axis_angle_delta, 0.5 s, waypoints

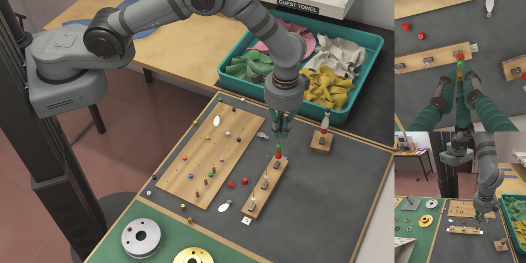R 580 -287 971, 0 0 -100, 33 94 0, 12. Base. Camera 185 -996 1908, 14 64 -75, 95 -31 -9

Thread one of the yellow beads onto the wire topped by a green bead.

position: -0.1 -0.1 -2.5; gripper: 0.7
